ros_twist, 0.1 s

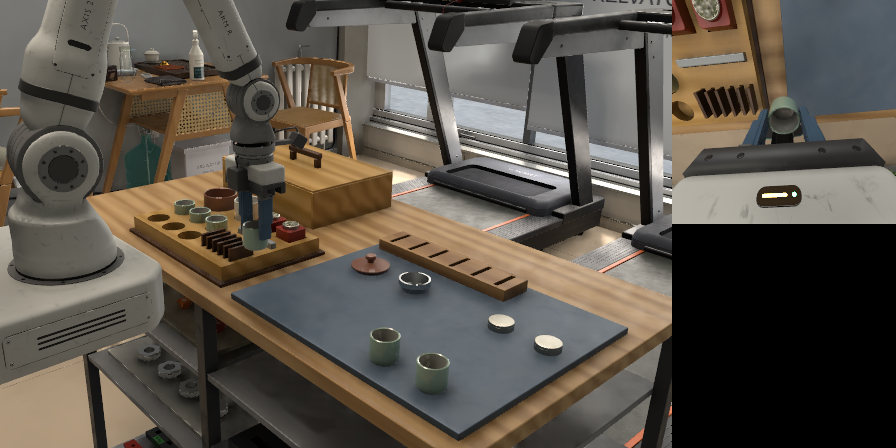R 364 -66 113, 0 -1 -100, -3 -100 1, 43. Base. Camera -321 -987 554, 64 68 -35, 73 -68 2

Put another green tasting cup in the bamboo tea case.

twist: {linear: {x: 0.008, y: 0.230, z: 0.000}, angular: {x: 0.00, y: 0.00, z: 0.00}}
gripper: {position: 0.038}
cmd_vel: {linear: {x: 0.000, y: 0.000}, angular: {z: 0.00}}
